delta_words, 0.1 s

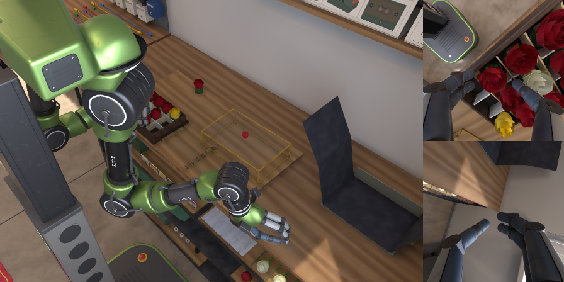R 154 917 547, 76 62 -20, 60 -79 -16, 13, tips 0 -15 146, 12 14 146, -12 14 147. L -307 1086 1228, 0 100 0, 4 0 100, 65, tips 0 42 146, 12 -41 147, -12 -40 146. Base. Camera 1164, -2 71 70, 100 3 0

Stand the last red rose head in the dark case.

R right 0 close 1t500500500i500500500m500500500 L right 1 up 3 open 1t500500500i500500500m500500501 B500500500
